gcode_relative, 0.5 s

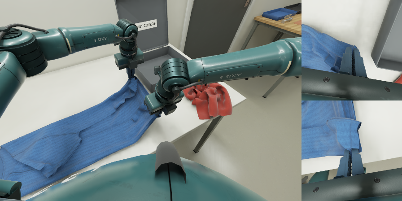R 399 11 926, 21 15 -96, 58 -82 0, 4. L 594 151 923, 6 6 -100, 57 -82 -1, 3. Base. Head 6 49. Camera 107 8 1319, 66 7 -75, 10 -99 0

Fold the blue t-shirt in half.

T1 G91 G1 X-13.7 Y20.4 Z41.4 A-2.0 B2.5 C0.0 S1.3
T2 G91 G1 X-9.3 Y24.4 Z41.1 A-0.5 B0.7 C0.3 S0.0
